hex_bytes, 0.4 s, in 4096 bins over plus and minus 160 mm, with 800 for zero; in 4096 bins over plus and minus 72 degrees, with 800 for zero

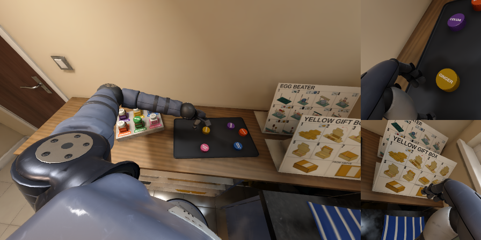R 499 266 -14, 0 100 0, 55 0 83, 96, tips 15 -12 123, 21 106 124, 4 106 125, -13 107 122, -28 104 102. L 108 578 442, 0 100 0, -64 0 -77, 54, tips 15 -12 124, 24 -81 125, 6 -81 125, -10 -40 66, -22 -39 59. Base. Head 34 50. Camera 635, 0 77 64, 100 0 0

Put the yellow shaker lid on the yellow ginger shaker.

8088098048008008000008008008008008008008008008008008008008008008007F58088088008008006F7800800800800800800800800800800800800800800800800800764800800
